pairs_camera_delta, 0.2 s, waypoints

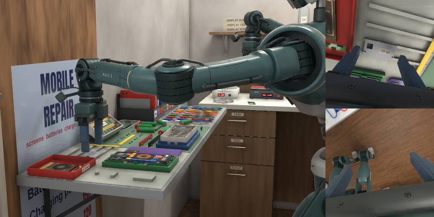R 362 -154 1633, -1 98 17, 52 -15 84, 110. L -198 99 1120, 0 99 17, 27 -16 95, 73. Base. Camera 1230, -1 -99 -17

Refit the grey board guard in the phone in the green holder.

R: position x=+0 y=+0 z=+0 | L: position x=+0 y=+18 z=+3
